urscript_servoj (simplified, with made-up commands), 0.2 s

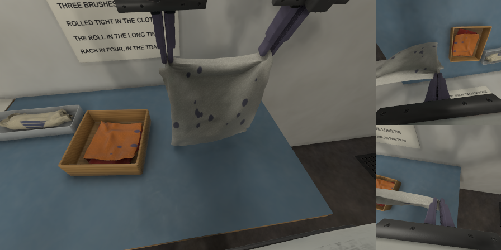R joints 111 55 -79 106 93 -100 53, 493 -264 336, 37 0 -93, -3 -100 -2, 10. L joints 115 7 -85 82 93 -95 -107, 502 -31 337, 37 -1 -93, 4 100 0, 2. Torso joints 375. Base. Head -10 50. Camera 146 -14 519, 63 -11 -77, -18 -98 0
right: servoj([1.9441, 0.9560, -1.3870, 1.8487, 1.6163, -1.7392, 0.9309])
right: rq_move(235)
left: servoj([2.0121, 0.1143, -1.4855, 1.4248, 1.6219, -1.6568, -1.8634])
left: rq_move(250)
set_torso([0.375])
set_base([0.000, 0.000, 0.0000])
set_head([-0.1766, 0.8710])

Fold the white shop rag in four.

right: rq_move(240)
left: rq_move(248)
set_head([-0.1786, 0.8708])
